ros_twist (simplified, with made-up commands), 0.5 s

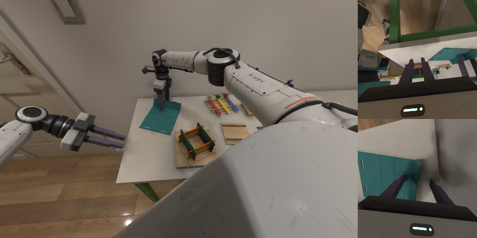R 632 -293 16, 0 3 -100, 63 -78 -2, 88. L 480 0 60, -41 -67 -62, 86 -52 0, 26. Base. Head -35 48. Camera 134 -45 487, 54 -39 -74, -58 -82 0

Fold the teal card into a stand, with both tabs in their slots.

right_twist: {linear: {x: 0.000, y: 0.000, z: 0.001}, angular: {x: 0.00, y: 0.00, z: 0.00}}
right_gripper: {position: 0.014}
left_twist: {linear: {x: 0.000, y: 0.000, z: 0.000}, angular: {x: 0.00, y: 0.00, z: 0.00}}
left_gripper: {position: 0.026}
cmd_vel: {linear: {x: 0.000, y: 0.000}, angular: {z: 0.000}}
head: {pan: 0.00, tilt: 0.00}
